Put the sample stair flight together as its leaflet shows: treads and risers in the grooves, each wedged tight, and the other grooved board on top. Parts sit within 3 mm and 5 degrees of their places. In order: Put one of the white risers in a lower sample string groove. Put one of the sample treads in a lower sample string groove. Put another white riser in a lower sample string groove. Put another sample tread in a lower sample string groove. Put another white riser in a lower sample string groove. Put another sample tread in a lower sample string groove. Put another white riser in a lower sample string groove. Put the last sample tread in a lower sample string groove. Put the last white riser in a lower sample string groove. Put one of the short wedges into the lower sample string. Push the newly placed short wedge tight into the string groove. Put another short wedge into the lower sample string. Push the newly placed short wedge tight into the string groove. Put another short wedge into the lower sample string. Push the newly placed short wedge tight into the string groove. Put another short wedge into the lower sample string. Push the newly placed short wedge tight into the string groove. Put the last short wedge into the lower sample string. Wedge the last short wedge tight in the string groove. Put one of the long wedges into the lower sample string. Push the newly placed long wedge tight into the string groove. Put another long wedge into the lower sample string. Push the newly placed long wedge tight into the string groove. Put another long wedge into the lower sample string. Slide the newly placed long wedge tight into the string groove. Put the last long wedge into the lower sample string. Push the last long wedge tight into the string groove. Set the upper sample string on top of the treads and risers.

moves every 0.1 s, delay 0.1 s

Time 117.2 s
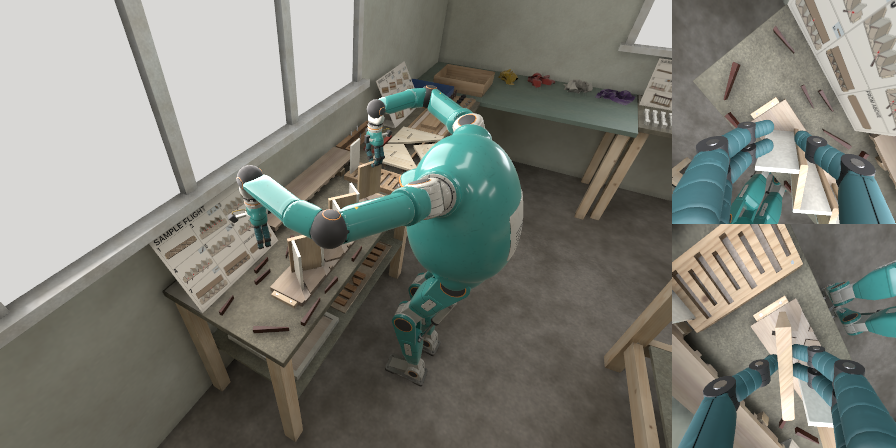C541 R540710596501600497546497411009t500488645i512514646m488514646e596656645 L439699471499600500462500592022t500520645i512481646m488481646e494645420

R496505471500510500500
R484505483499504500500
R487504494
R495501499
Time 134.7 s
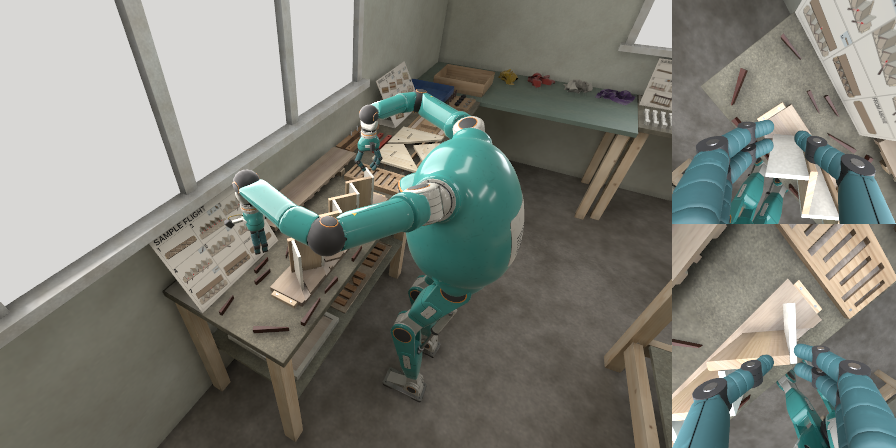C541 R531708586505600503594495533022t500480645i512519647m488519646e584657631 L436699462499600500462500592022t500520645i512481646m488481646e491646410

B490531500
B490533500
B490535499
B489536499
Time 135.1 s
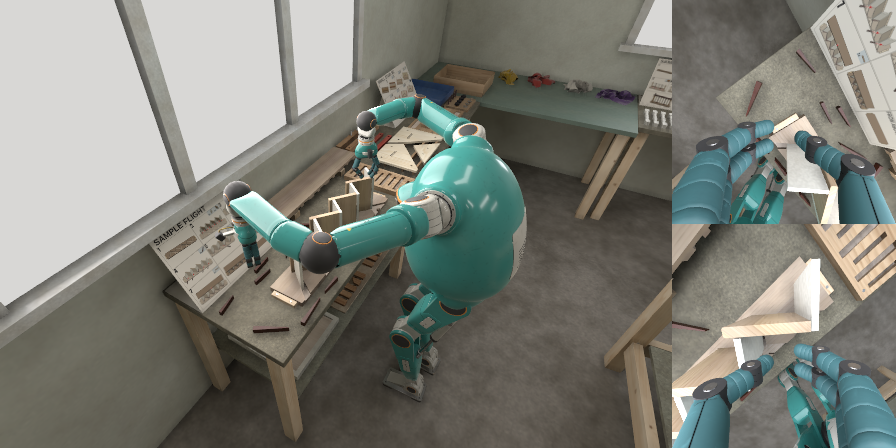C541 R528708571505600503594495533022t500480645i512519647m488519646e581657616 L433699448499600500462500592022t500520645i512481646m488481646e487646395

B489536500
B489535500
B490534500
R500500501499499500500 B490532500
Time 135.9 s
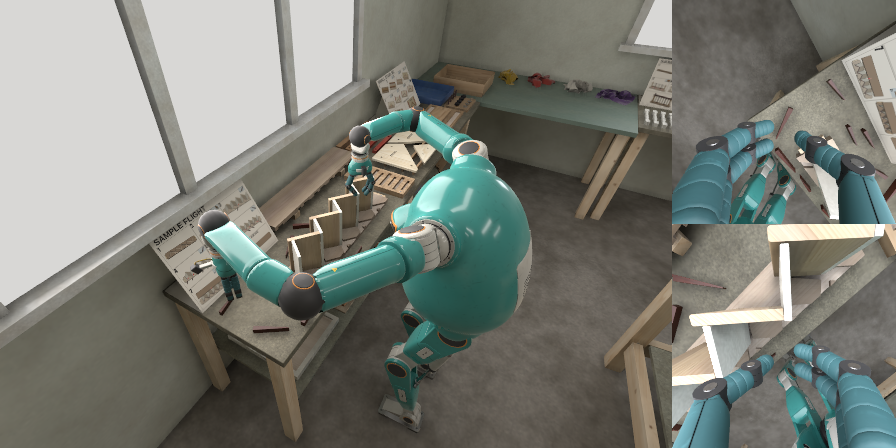C541 R521708542505600502594495534022t500480645i512519647m488519646e574657589 L425699419499600500462499593022t500520645i512481646m488481646e480646368

B496513500
B498508500
R501500501
hold
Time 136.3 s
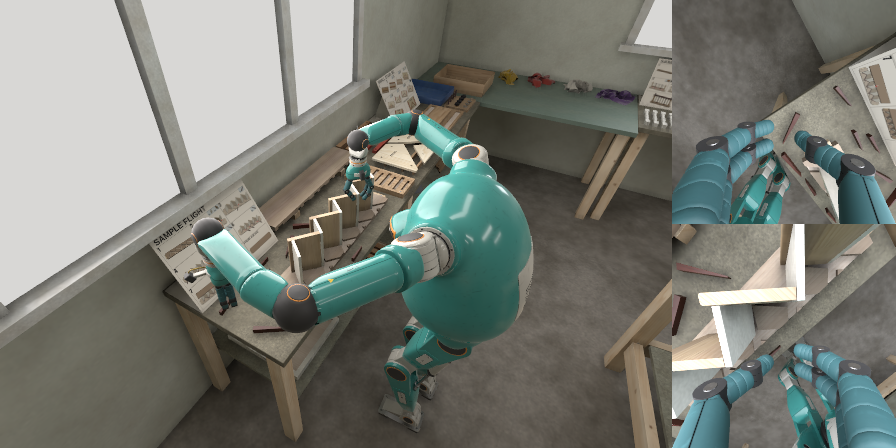C541 R519708537505600502594495534022t500480645i512519647m488519646e573657585 L424699414499600501462499593022t500520645i512481646m488481646e479646364

hold
hold
hold
R504498496500503500500
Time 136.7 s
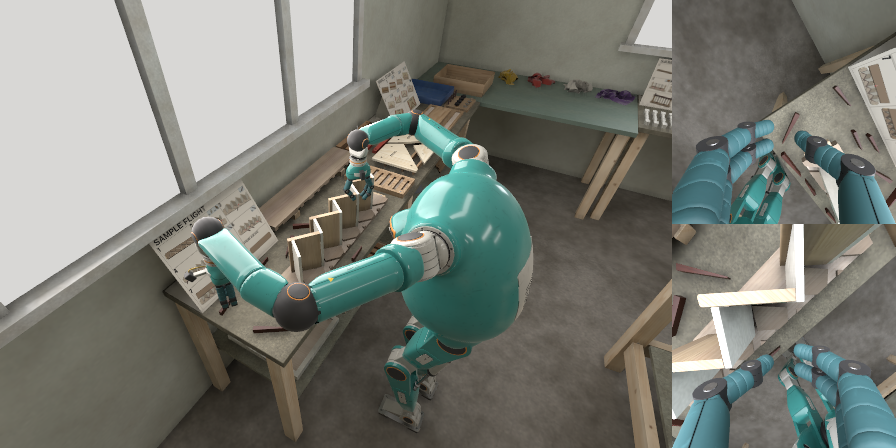C541 R519708538505600502594495534022t500480645i512519647m488519646e573657585 L424699415499600500462500593022t500520645i512481646m488481646e479646364

R507499493499506500500
R503506485499509500500
R497514478498510500500
R493517475498510500500
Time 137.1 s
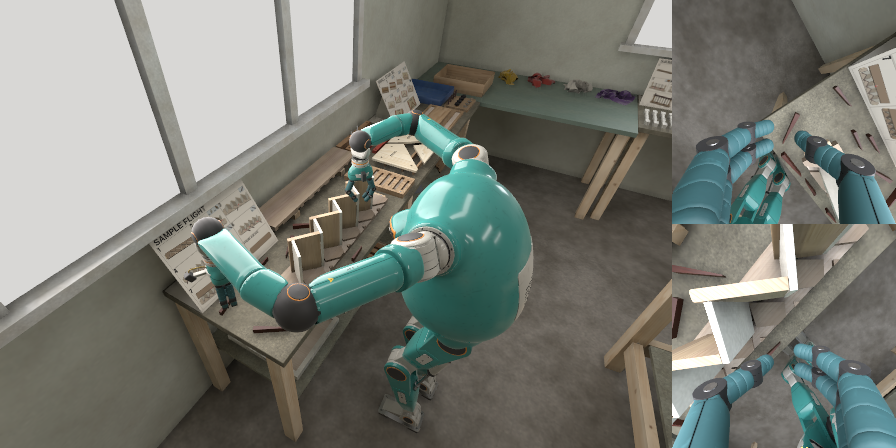C541 R521709534505600501597495525022t500480645i512519647m488519646e572657585 L424699415499600500462499593022t500520645i512481646m488481646e479646364

R492518475499511500500
R492518475499511501500
R492517475498510501500
R491517475498509501500
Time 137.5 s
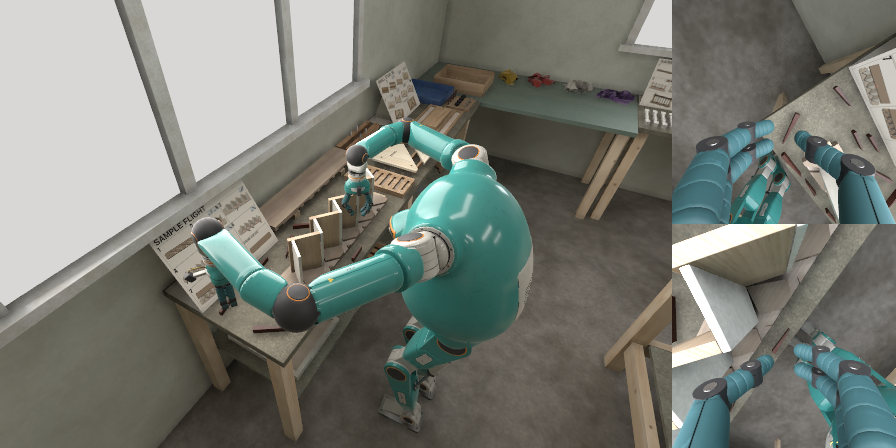C541 R517718521504600498600496508022t500480645i512519647m488519646e562665579 L424699415499600500462500593022t500520645i512481646m488481646e479646364

R491518475499509501500
R491518475499510501500
R491517475499510501500
R491518475499509501500
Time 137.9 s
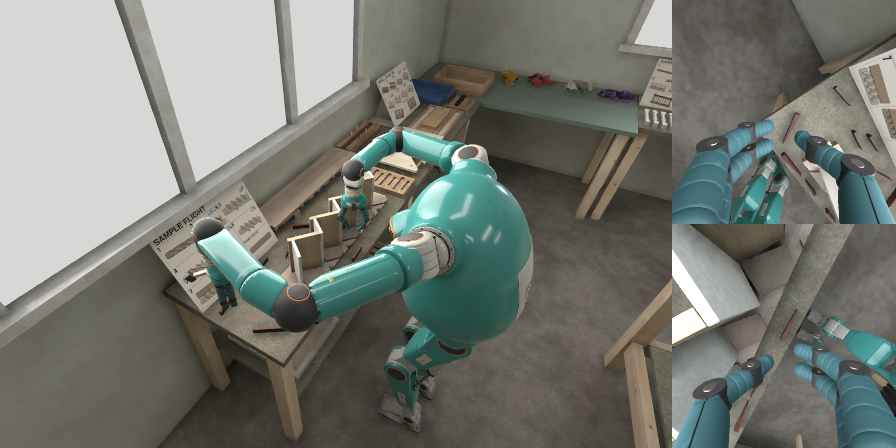C541 R514725511503600496600497495022t500480645i512519647m488519646e556670574 L424699415499600500462500593022t500520645i512481646m488481646e479646364

R491518475498509501500
R491518476498510501500
R491517476499510501500
R491517475499510501500
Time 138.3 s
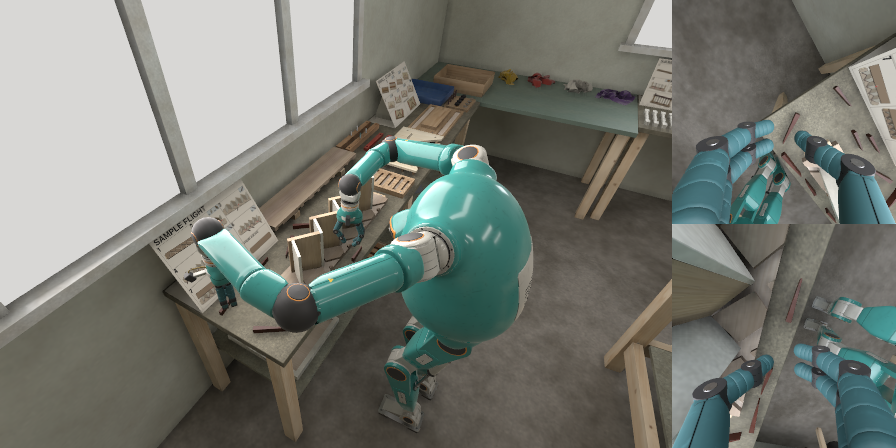C541 R509734499501600493598498478022t500480645i512519647m488519646e548678565 L424699415499600500462500593022t500520645i512481646m488481646e479646364

R491517475499509501500
R490518476499509501500
R490517476499510502500
R490517476499511502500
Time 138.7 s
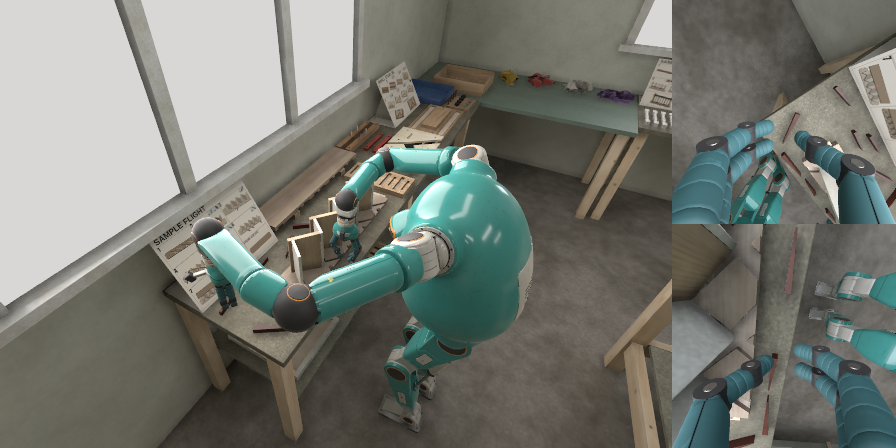C541 R505741488498600492593499464022t500480645i512519647m488519646e543684556 L424699415499600500462500593022t500520645i512481646m488481646e479646364

R488516476499511502500
R486515478499512502500
R485513483499511502500
R488508496499507501500
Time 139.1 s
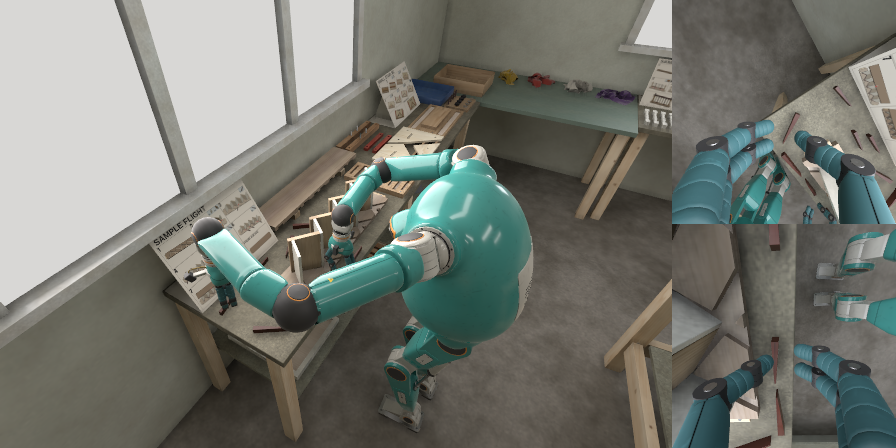C541 R499748478494599492585500448022t500480645i512519647m488519646e540689546 L424699415499600500462500593022t500520645i512481646m488481646e479646364

R492503507499503501500
R496501508
hold
hold
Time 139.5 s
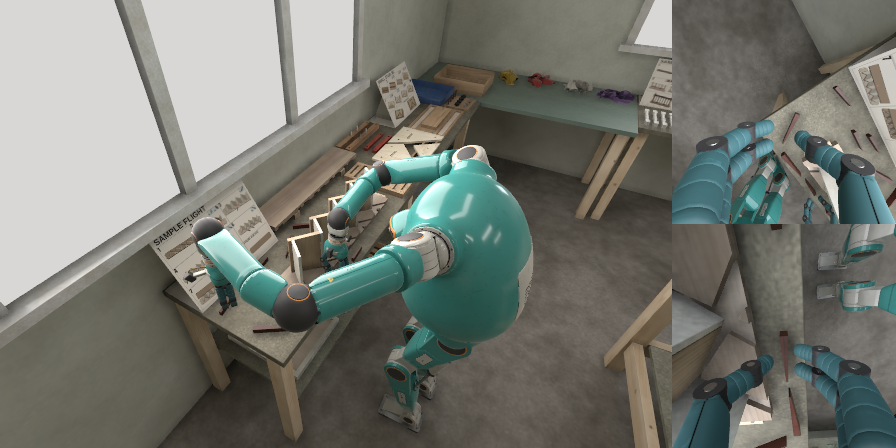C541 R496750479493599491583501444022t500480645i512519647m488519646e541689547 L424699415499600500462500593022t500520645i512481646m488481646e479646364

hold
hold
hold
hold
R500506500500501500500
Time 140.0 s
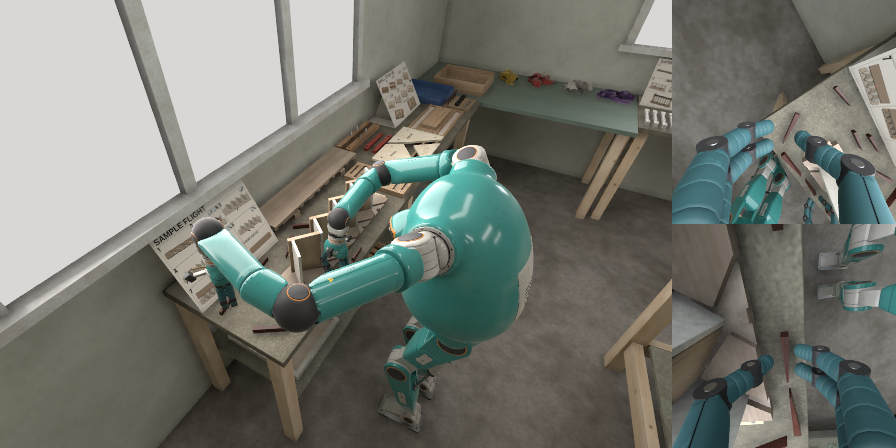C541 R496750479493599491583501444022t500480645i512519647m488519646e541689547 L424699415499600500462500593022t500520645i512481646m488481646e479646364

R501513500
R501515499500501499500
R500513499500501500500
R500513500
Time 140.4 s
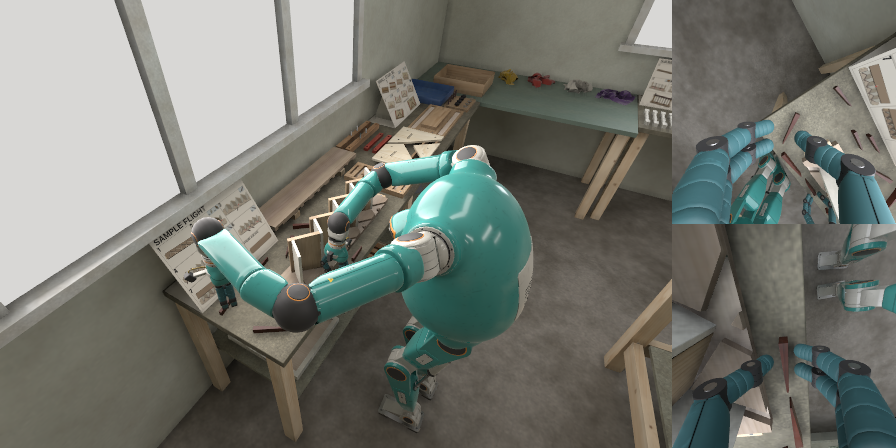C541 R496755479493599491582500443022t500480645i512519647m488519646e541691547 L424699415499600500462500593022t500520645i512481646m488481646e479646364

R500511500
R499506499
hold
hold
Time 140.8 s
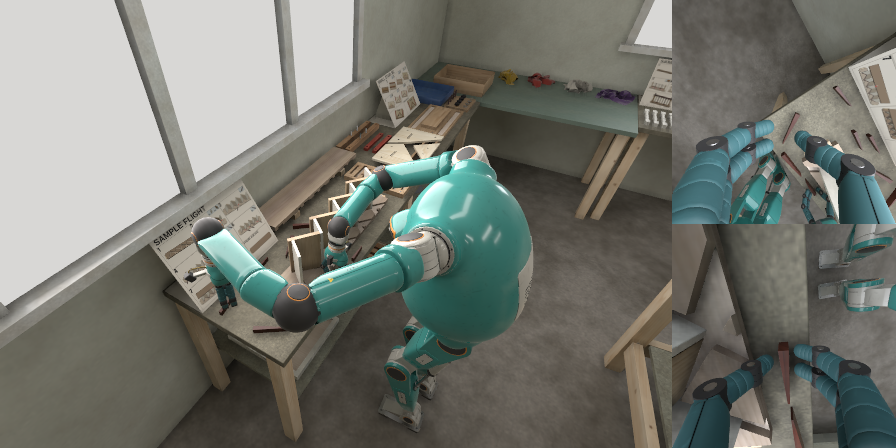C541 R496759479493599491582501443022t500480645i512519647m488519646e542693546 L424699415499600500462500593022t500520645i512481646m488481646e479646364

hold
Rt500504500i500495500m500495500
hold
Rt500504500i500495500
Rt500504500i500494500m500495500
Rt500504500i500495500m500495500
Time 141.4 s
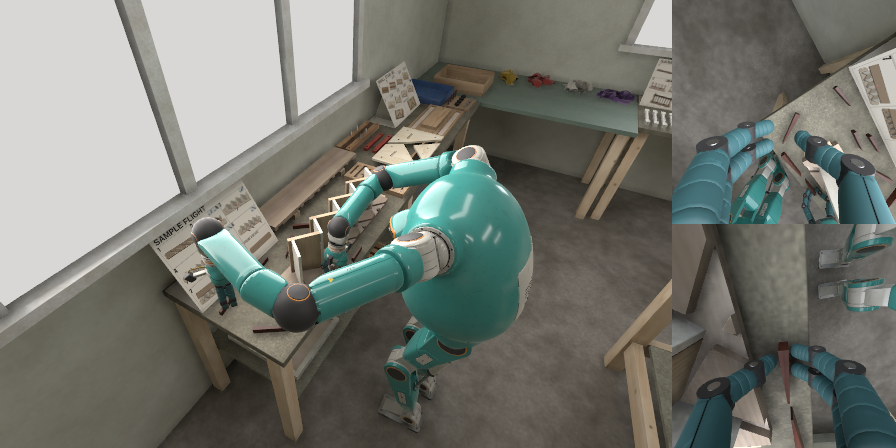C541 R496759479493599491582501443014t500484645i512515647m488515646e542693546 L424699415499600500462500593022t500520645i512481646m488481646e479646364

Rt500504500i500494500m500495500
Rt500504500i500494500m500495500
Rt500501500i500498499m500499500
Rt500509496i500492496m500493497
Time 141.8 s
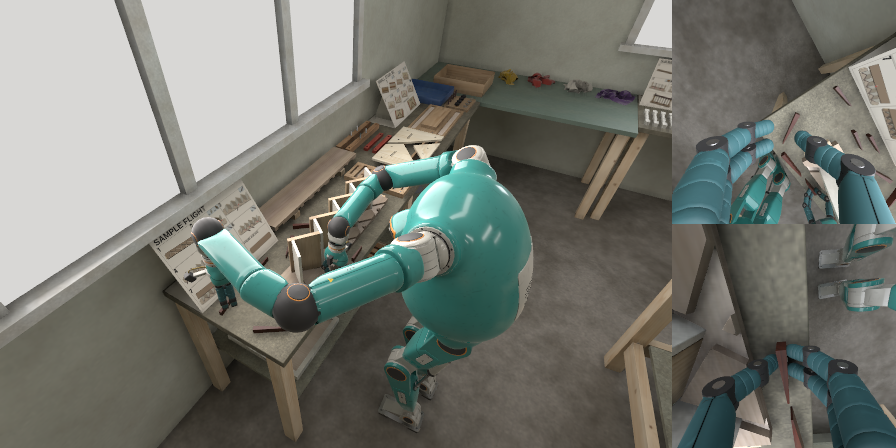C541 R496759479493599491582501443006t500486646i512510648m488510647e542693546 L424699415499600500462499593022t500520645i512481646m488481646e479646364

Rt500519490i500486492m500486493
Rt500524486i500481490m500481490
Rt500523487m500482491
Ri500481491m500482491
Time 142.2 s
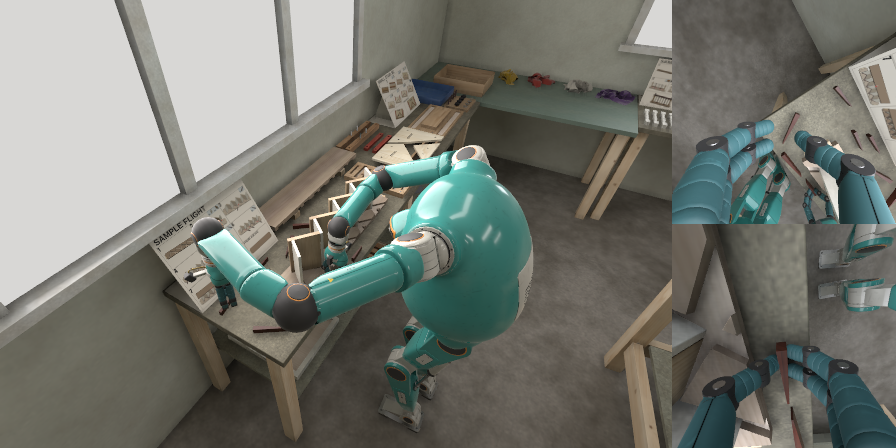C541 R496759479493599491582501443003t500489644i512509646m488509646e542693546 L424699415499600500462500593022t500520645i512481646m488481646e479646364

hold
hold
R500490498500501500500
R501483496500504500500
R503494493500510500500
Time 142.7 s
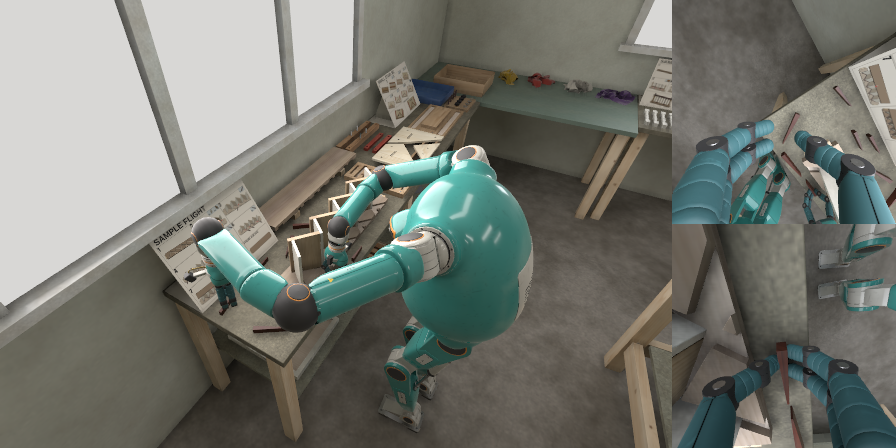C541 R496756478493599491581501442003t500489644i512509646m488509646e541692546 L424699415499600500462500593022t500520645i512481646m488481646e479646364

R506509493499515499500
R511510503499517499500
R516503515500518500500
R518496523500517500500
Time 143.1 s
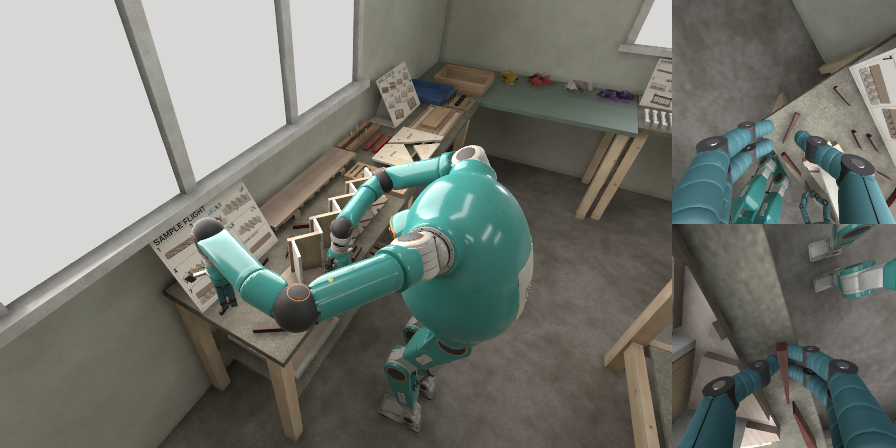C541 R499758477492599492569500427003t500489644i512509646m488509646e543695546 L424699414500600500462500593022t500520645i512481646m488481646e479646364

R518492526499515500500
R518490526499513499500
R518490526500513499500
R516489526500514500500
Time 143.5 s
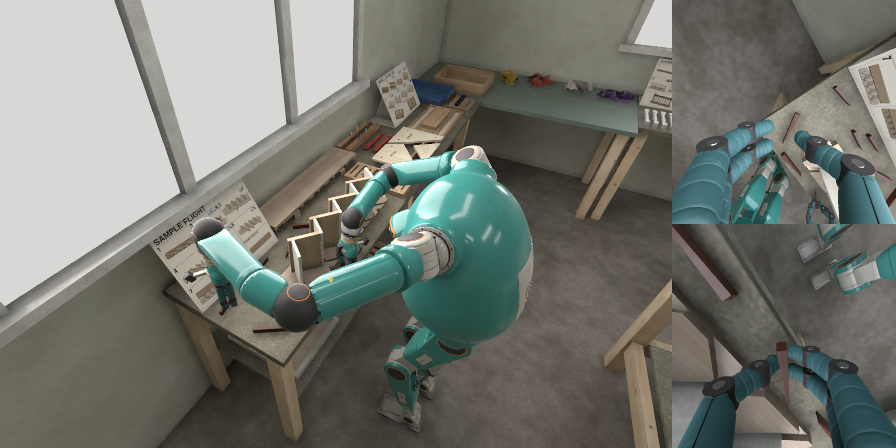C541 R508754489490599493547499412003t500489644i512509646m488509646e553696559 L424699415499600500462499593022t500520645i512481646m488481646e479646364

R516490526500515500500
R514490524499516499500
R513492522499518499500
R510493519500519500500
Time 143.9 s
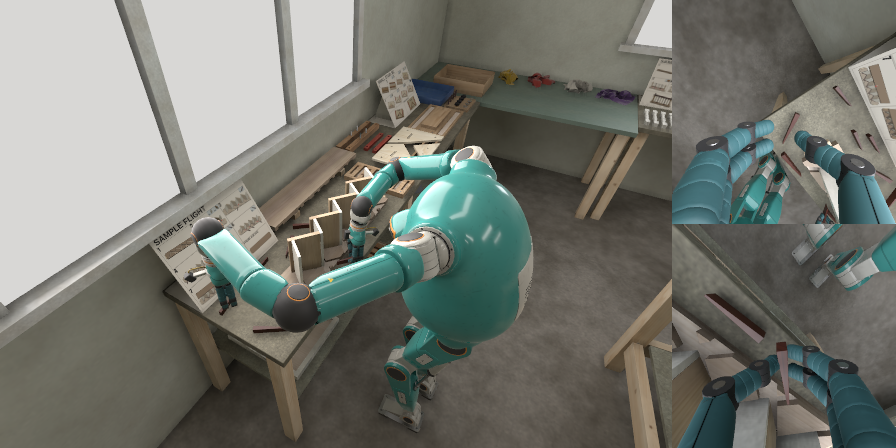C541 R514749500489599495525498403003t500489644i512509646m488509646e562696568 L424699415499600500462499593022t500520645i512481646m488481646e479646364

R508495515500519500500
R505497511499519500500
R503498509499519500500
R502499507500518500500
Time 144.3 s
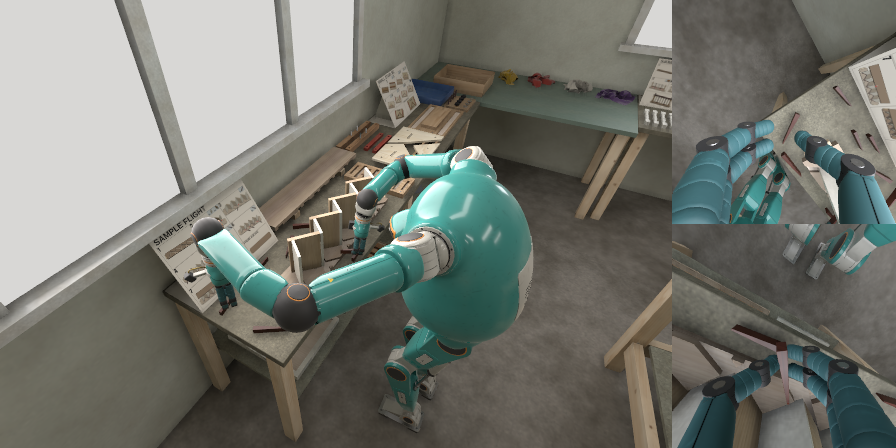C541 R518747507487599497495497400003t500489644i512509646m488509646e566697570 L424699415499600500462499593022t500520645i512481646m488481646e479646364

R501500504500518500500
R499501503499519500500
R498501502499519500500
R499501503500519500500
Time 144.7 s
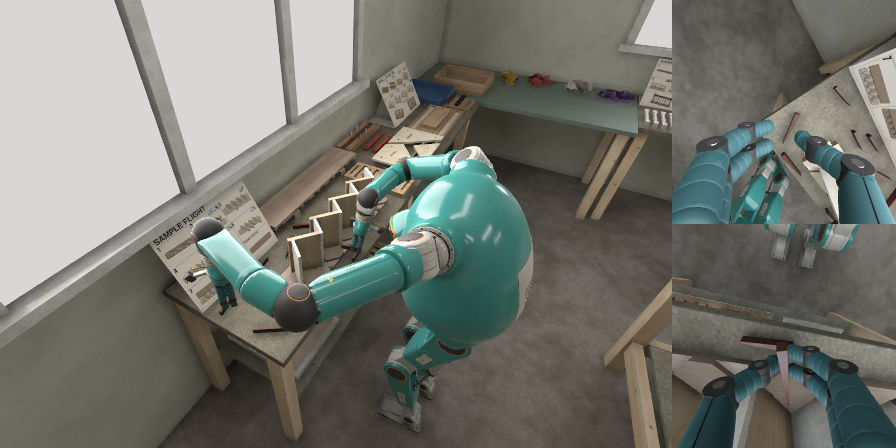C541 R518747509487599500470496405003t500489644i512509646m488509646e567699570 L424699415499600500462499593022t500520645i512481646m488481646e479646364

R499500503500519501500
R499500503499518501500
R499500502499518501500
R498500503500519500500e498500499
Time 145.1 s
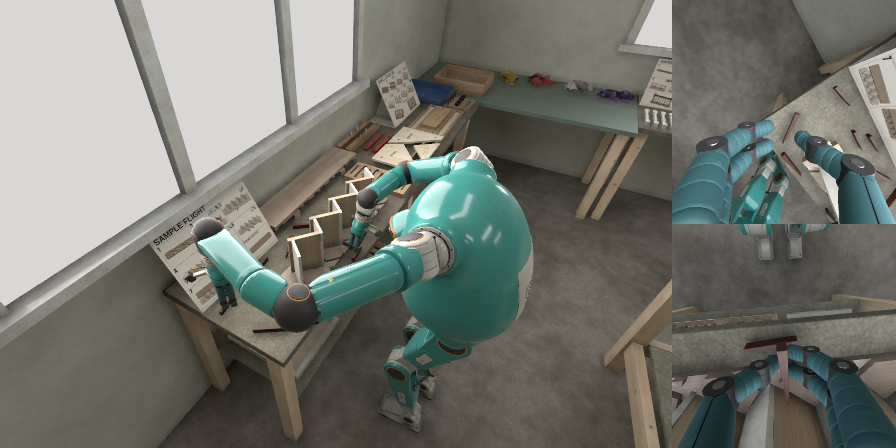C541 R517747510487599503441495419003t500489644i512509646m488509646e568703568 L424699415499600500462499593022t500520645i512481646m488481646e479646364

R498499504500519500500e495492503
R498499504500519501500e497494502
R498499504499519501500e497494502
R498498505499518501500e496492504
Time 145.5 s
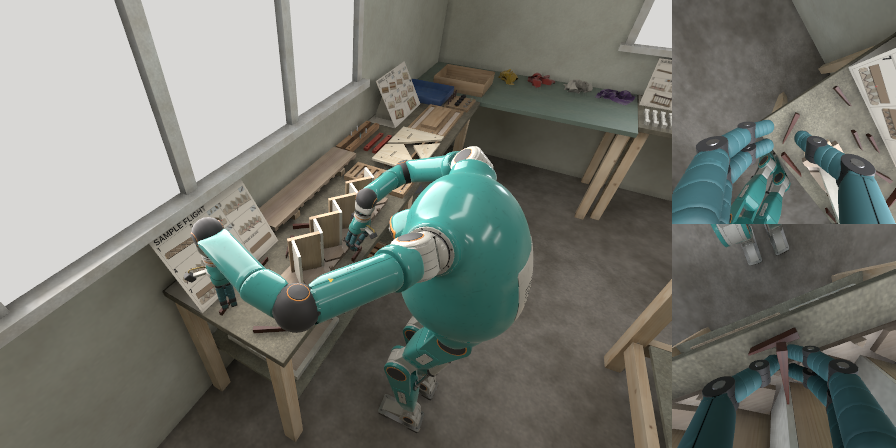C541 R516747512487599507420494440003t500489644i512509646m488509646e567700568 L424699415499600500462499593022t500520645i512481646m488481646e479646364

R497499507500518501500e498496502
R494503510500514500500
R491506511499509500500
R494505507500505500500
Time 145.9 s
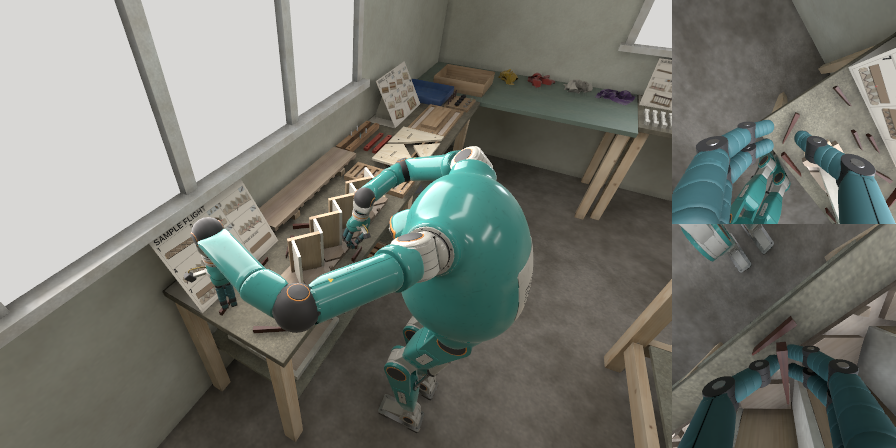C541 R514748516488599509408493461003t500489644i512509646m488509646e567699569 L424699415499600500462499593022t500520645i512481646m488481646e479646364

hold
hold
R500500500
hold
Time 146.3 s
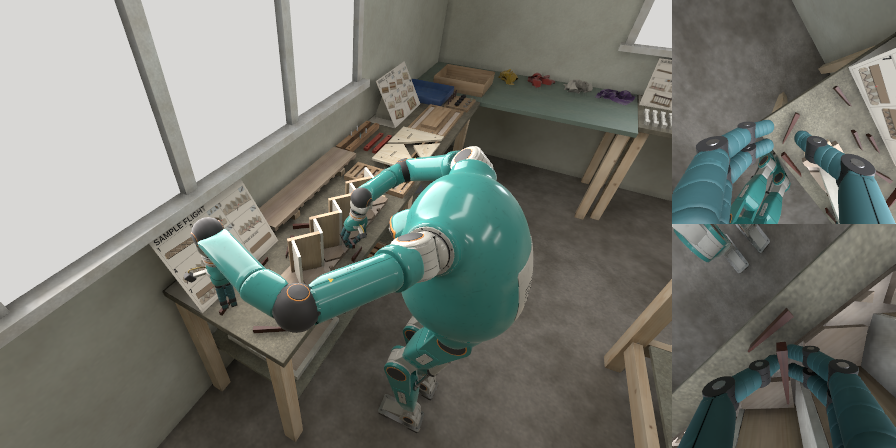C541 R513749517489599510407493463003t500489644i512509646m488509646e567700569 L424699415499600500462500593022t500520645i512481646m488481646e479646364

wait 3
R494503504499500500500
R487507508499501500500
R487509508499501500500
R490509506
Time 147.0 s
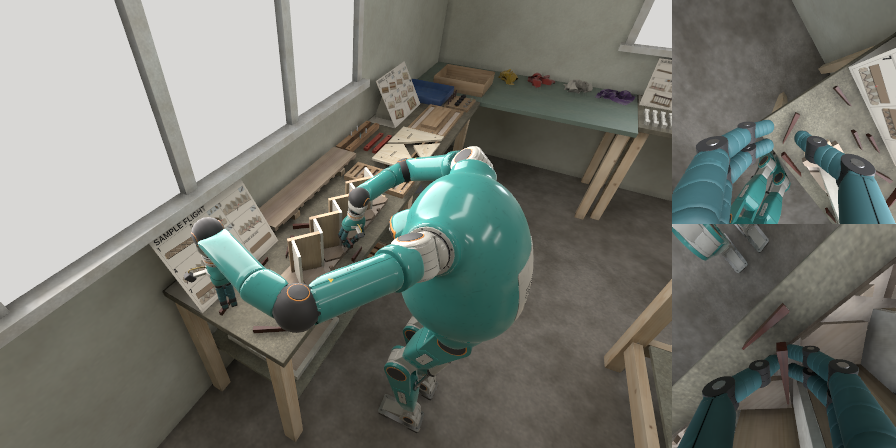C541 R510750519489599509407493464003t500489644i512509646m488509646e567699569 L424699415499600500462499593022t500520645i512481646m488481646e479646364

R494509503
R498509501
R500506500
hold
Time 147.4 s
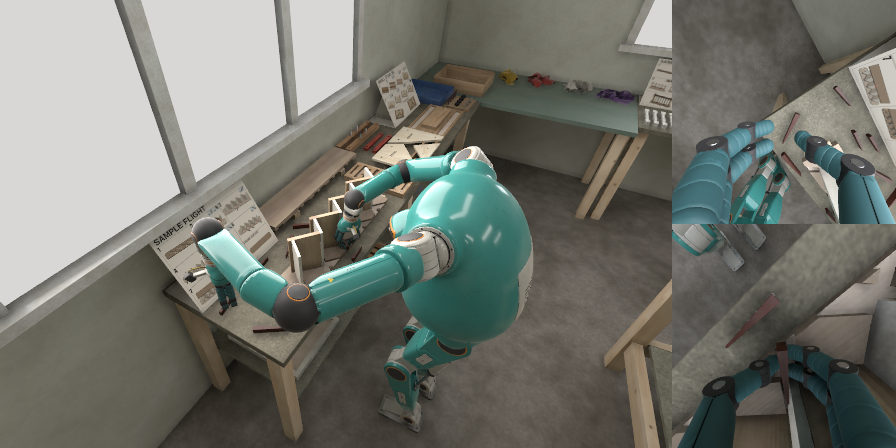C541 R507754520489599508407493464003t500489644i512509646m488509646e567700568 L424699415499600500462500593022t500520645i512481646m488481646e479646364

Rt500521489i500480490m500481490
hold
Rt500516492i500485493m500485493
Rt500506498i500495498m500495498
Rt500499500i500501500m500501500
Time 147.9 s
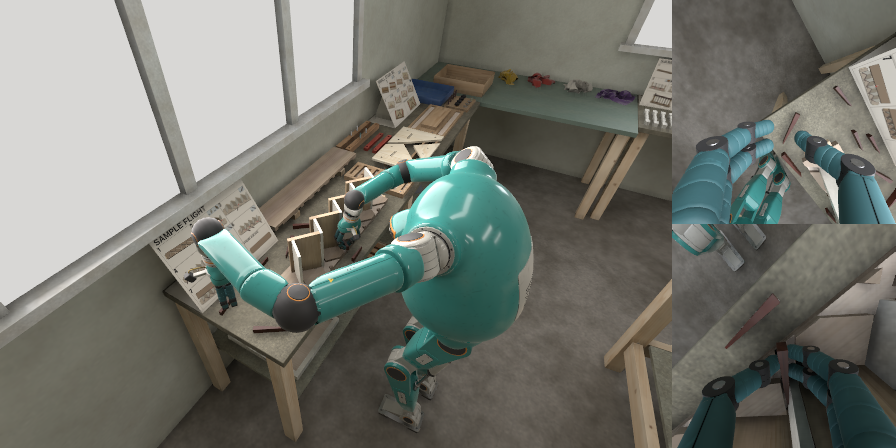C541 R507754520489599509407493464004t500489644i512510647m488509646e567700568 L424699415499600500462500593022t500520645i512481646m488481646e479646364

Rt500498500i500502500m500502500
Rt500496500i500503500m500503500
Rt500495500i500503499m500504499
R501502500t500492502i500507500m500506500
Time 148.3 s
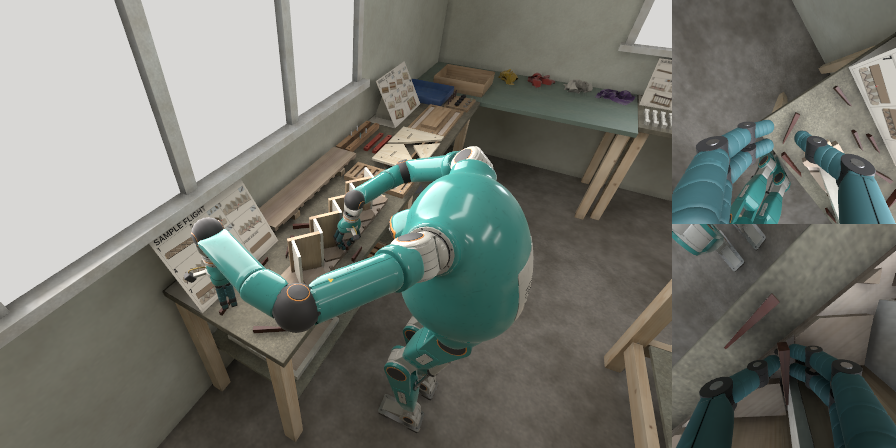C541 R507754520489599508407492464008t500487643i512512647m488512646e567700568 L424699415499600500462500593022t500520645i512481646m488481646e479646364

Rt500491502i500508500
Rt500490503
Rt500490503i500507501
Rt500491502i500506501
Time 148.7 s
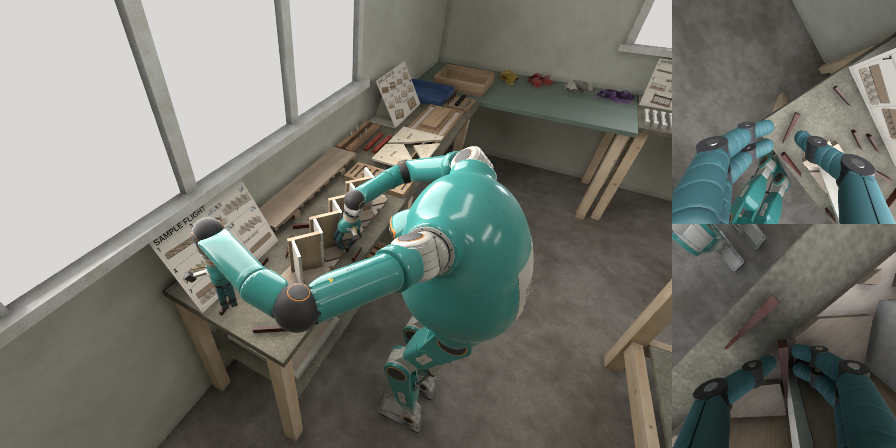C541 R507754520488599508407492464019t500481644i512519646m488517646e567700568 L424699414499600500462499593022t500520645i512481646m488481646e479646364

Rt500498501i500501500m500499500
Rt500505499i500494499m500495499
R502499498500497501500t500513496i500488497m500490497
R503494494500493503500t500519492i500483494m500485494
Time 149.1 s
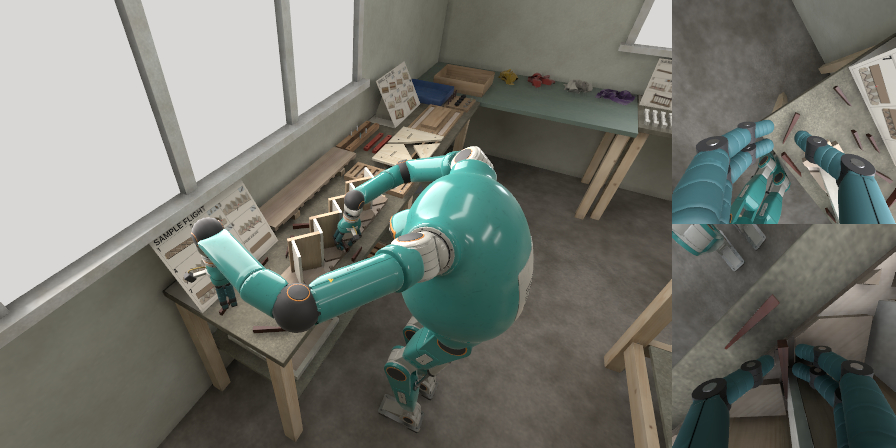C541 R508754520488599508408492462013t500484644i512516646m488514645e567700568 L424699415499600500462500593022t500520645i512481646m488481646e479646364

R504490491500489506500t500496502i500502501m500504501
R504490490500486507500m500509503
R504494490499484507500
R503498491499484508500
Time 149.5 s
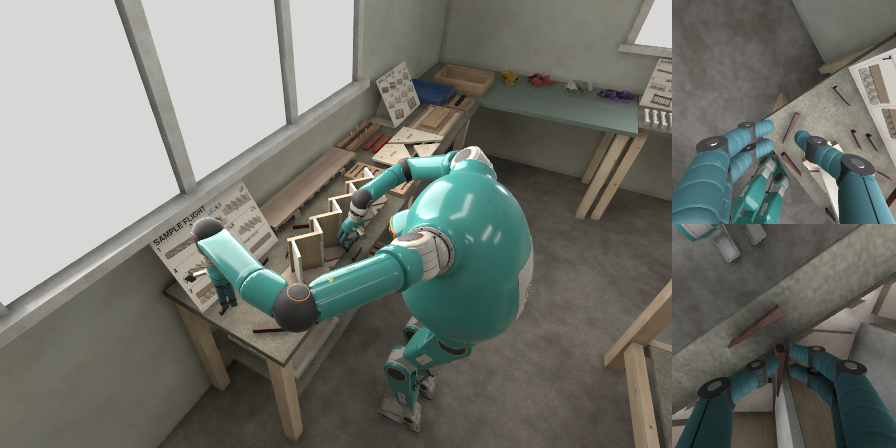C541 R509750515477597504419483444017t500482645i512517646m488516646e569699571 L424699415499600500462499593022t500520645i512481646m488481646e479646364

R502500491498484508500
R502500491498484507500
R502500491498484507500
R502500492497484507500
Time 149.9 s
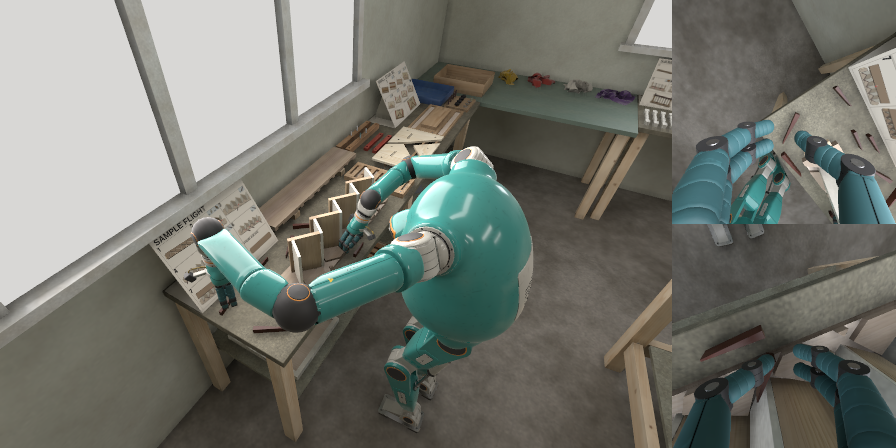C541 R510750512467594496435474429020t500481646i512518646m488518647e573699573 L424699415499600500462499593022t500520645i512481646m488481646e479646364

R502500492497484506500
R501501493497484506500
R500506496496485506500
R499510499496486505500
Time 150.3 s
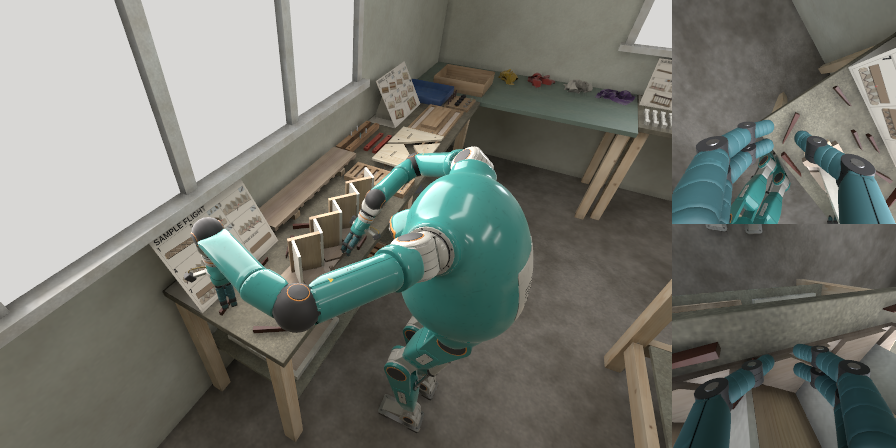C541 R510750508461590483457465417020t500481646i512518646m488518647e578698576 L424699415499600500462499593022t500520645i512481646m488481646e479646364

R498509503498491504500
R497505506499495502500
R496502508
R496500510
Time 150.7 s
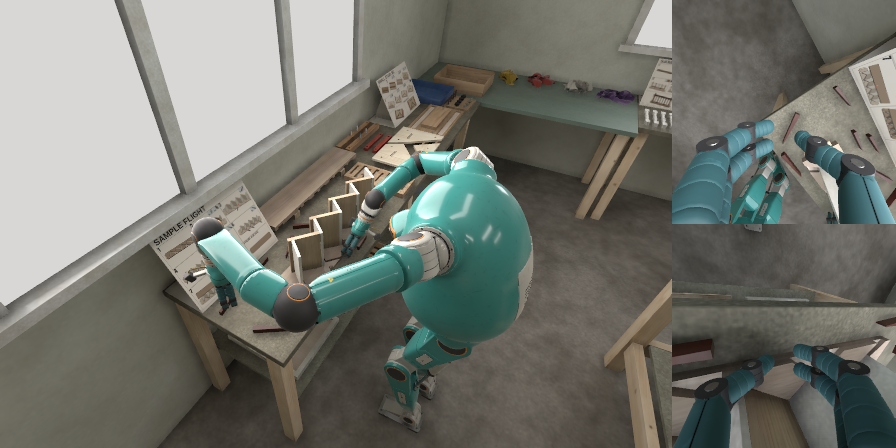C541 R509754510459588475469461413020t500481646i512518646m488518647e583696579 L424699415499600500462499593022t500520645i512481646m488481646e479646364

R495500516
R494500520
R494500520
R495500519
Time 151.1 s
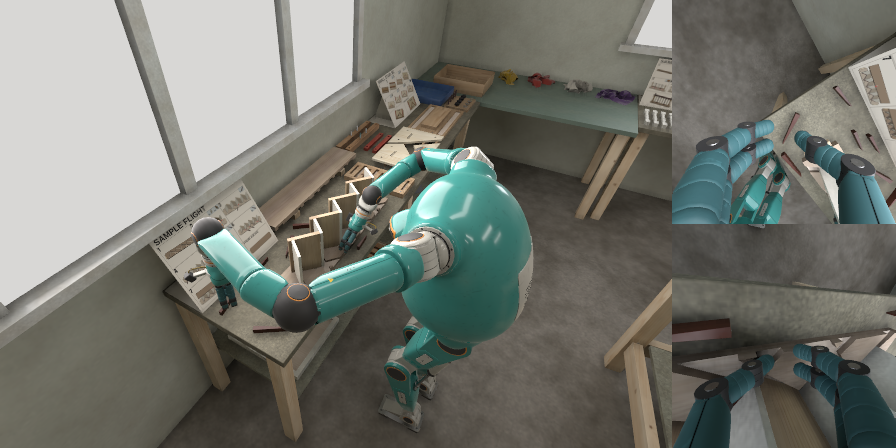C541 R507754517459588475469461413020t500481646i512518646m488518647e585694581 L424699415499600500462499593022t500520645i512481646m488481646e479646364

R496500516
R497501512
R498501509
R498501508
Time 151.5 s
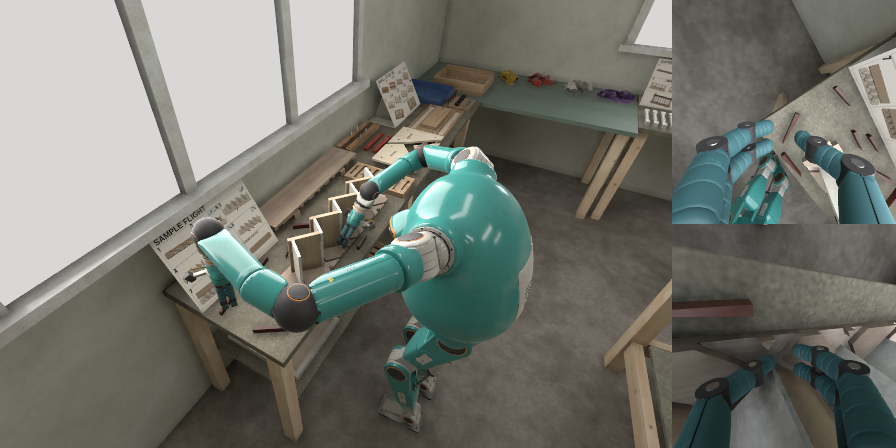C541 R506754522460588474469461414017t500484645i512518646m488518647e587691583 L424699414499600500462499593022t500520645i512481646m488481646e479646364

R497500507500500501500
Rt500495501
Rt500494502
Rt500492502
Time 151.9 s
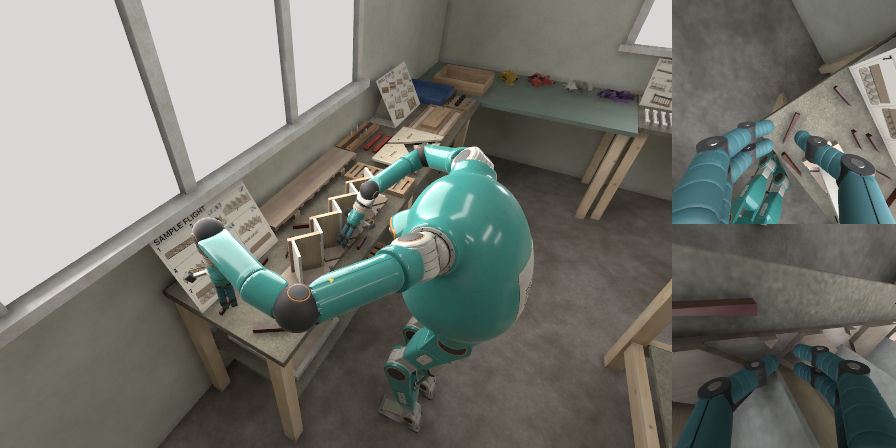C541 R506754523459587474469460414015t500486644i512518646m488518647e588691583 L424699414499600500462499593022t500520645i512481646m488481646e479646364

R497500504t500490503i500501500m500501500
R499499498t500489503
R503498491t500489503
R508493485t500491502e496499500
R512488484500501500500t500499500e497497501
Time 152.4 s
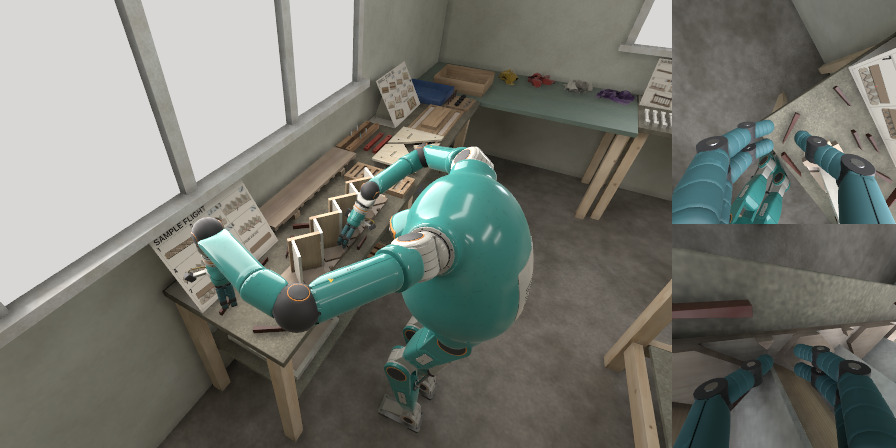C541 R506753521459588475469460414024t500477646i512519646m488519647e587691583 L424699415499600500462499593022t500520645i512481646m488481646e479646364

R509493493501505499500t500504499e500501499
R506500500501510497500t500508498
R502502503502514497500
R501502499502516496500
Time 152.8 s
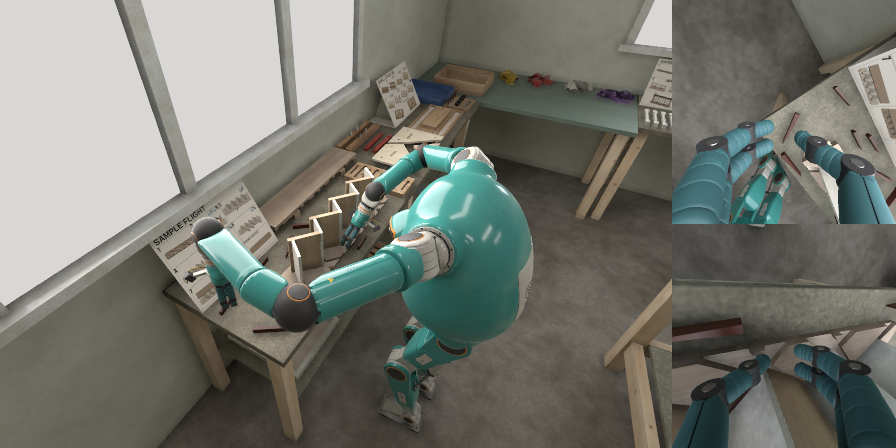C541 R510750518458589479461462416024t500477646i512519646m488519647e587692583 L424699414499600500462499593022t500520645i512481646m488481646e479646364

R500500497502517496500
R500500496502518496500
R501500495502518496500
R501499495502517496500
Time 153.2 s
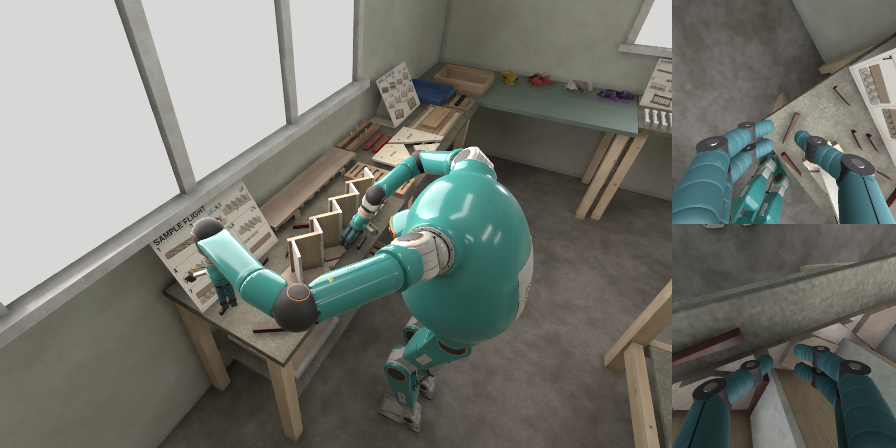C541 R510751518460591493439467428022t500479646i512519646m488519647e582697579 L424699415499600500462500593022t500520645i512481646m488481646e479646364

R500499495502517496500
R500499494501517495500
R501499494500518495500
R501499494500518496500
